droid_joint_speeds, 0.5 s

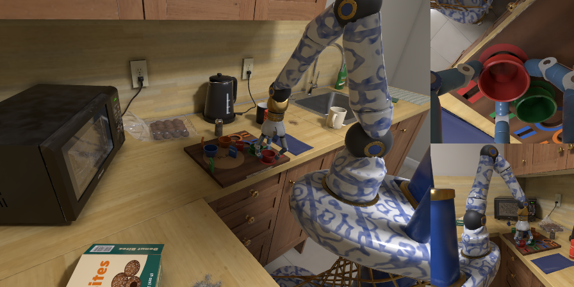R joints 0 16 -39 138 19 31 -29, 303 -181 42, 0 0 -100, 90 -43 0, 51, tips 0 -33 146, 31 18 146, -27 16 145. Torso joints 583. Base. Camera 364 668 543, 15 -86 -49, -98 -20 4

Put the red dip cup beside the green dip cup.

[0.04, 0.04, 0.04, 0.01, 0.06, -0.04, -0.05, 0.62, 0.000, -0.022, 0.006, 0.031, 0.019, 0.010, -0.029, 0.016, 0.010, 0.000, 0.000, 0.000, 0.000]
